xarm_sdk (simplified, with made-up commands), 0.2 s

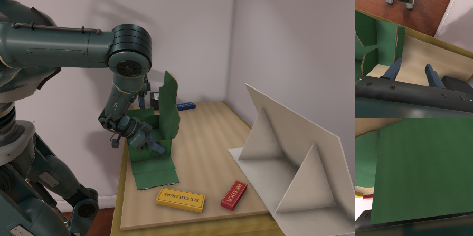R 448 -78 828, 74 0 -68, 5 100 5, 2. L 426 253 873, 1 0 -100, 3 100 1, 62. Base. Camera 321 -759 1237, 24 89 -39, 96 -27 0
right.set_servo_cartesian([448.3, -77.8, 828.4, 175.5, 47.3, 173.7])
right.set_gripper_position(14)
left.set_servo_cartesian([425.7, 253.0, 873.4, 179.7, 0.4, 178.5])
left.set_gripper_position(481)
base.move(0.0, 0.0, 0.0)

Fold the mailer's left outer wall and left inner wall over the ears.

right.set_servo_cartesian([448.5, -74.8, 819.0, 173.3, 48.5, 172.1])
right.set_gripper_position(0)
left.set_servo_cartesian([428.2, 292.1, 846.4, 178.6, 0.5, 178.5])
left.set_gripper_position(482)
base.move(0.0, 0.1, 0.0)
